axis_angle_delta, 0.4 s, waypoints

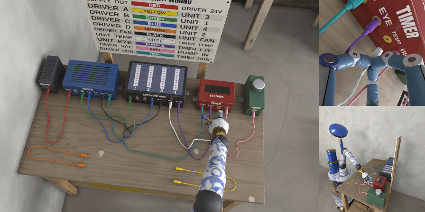R 661 -121 51, 73 -5 -68, 27 -89 36, 1, tips 0 -9 133, 5 3 130, -8 6 133. Base. Camera 45 97 1478, 41 4 -91, 12 -99 0

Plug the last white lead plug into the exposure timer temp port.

position: 1.0 0.2 0.3; rotation: -0.19 0.98 0.06 1.0; gripper: 0.0; thumb: 0.0 0.6 -0.4; index: -0.5 -0.3 -0.3; middle: 0.8 -0.7 -0.7
base: 0.0 0.0 0.0
